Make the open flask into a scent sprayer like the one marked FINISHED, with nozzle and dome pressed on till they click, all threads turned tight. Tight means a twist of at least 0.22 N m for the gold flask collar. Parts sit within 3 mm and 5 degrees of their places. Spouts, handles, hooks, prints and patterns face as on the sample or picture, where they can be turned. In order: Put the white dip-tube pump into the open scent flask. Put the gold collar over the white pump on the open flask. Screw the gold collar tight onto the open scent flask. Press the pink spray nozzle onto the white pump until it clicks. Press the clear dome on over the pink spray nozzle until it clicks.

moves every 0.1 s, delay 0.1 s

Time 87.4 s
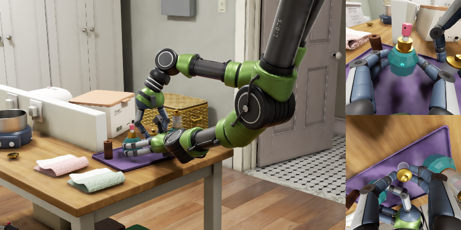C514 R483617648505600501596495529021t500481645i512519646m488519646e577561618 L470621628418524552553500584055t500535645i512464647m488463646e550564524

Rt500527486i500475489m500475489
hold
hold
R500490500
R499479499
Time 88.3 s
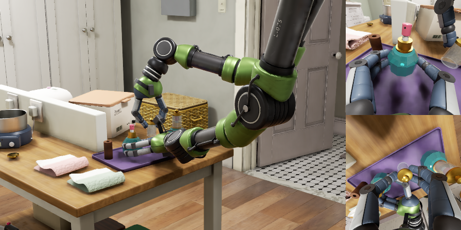C514 R481606646505600502596495529020t500482644i512519646m488519646e575561618 L470621628418524552553500585055t500535645i512464647m488463646e550564524

R477454469
R475458468
R476468469
R478478471
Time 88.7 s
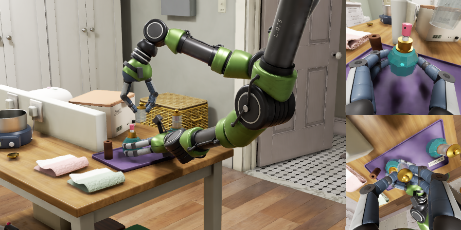C514 R474591637505600502596495528020t500482644i512519646m488519646e569558617 L470621628418524552553500585055t500535645i512464647m488463646e550564524

R484491478
R490501485
R495505493t500526487
hold
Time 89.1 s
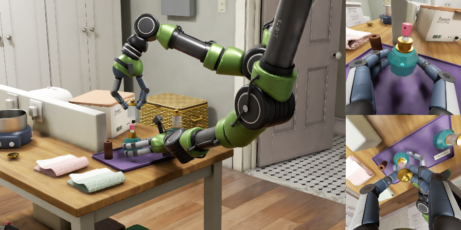C514 R468589630505600502596494528020t500482644i512519646m488519646e563556615 L470621628418524552553500584055t500535645i512464647m488463646e550564524

R500501499
hold
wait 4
R500504499500501498500
R500508498501501497500
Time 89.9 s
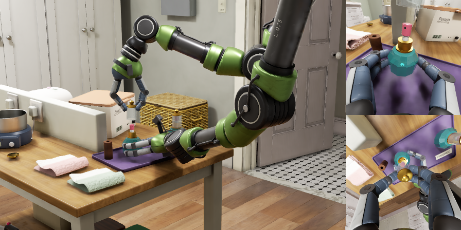C514 R468589629505600501596495528020t500482644i512519646m488519646e563556615 L470621628418524552553500584055t500535645i512464647m488463646e550564524

R499513498501500497500
R500516498
R500519499500500499500
R501520499
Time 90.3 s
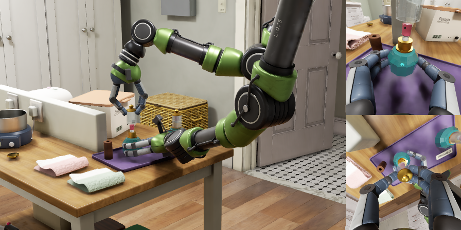C514 R467593629508600502596491527020t500482644i512519646m488519646e562555614 L470621628418524552553500584055t500535645i512464647m488463646e550564524

R500518499
R501515499
R501509499t500526488
hold
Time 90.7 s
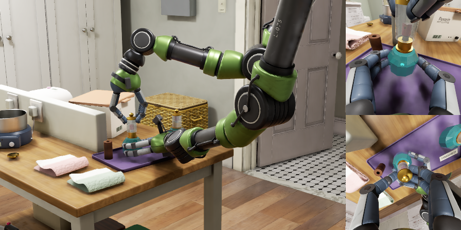C514 R467599629509600502596491527020t500482644i512519646m488519646e563556614 L470621628418524552553500584055t500535645i512464647m488463646e550564524

R501501500
hold
hold
R501501499
R501503499
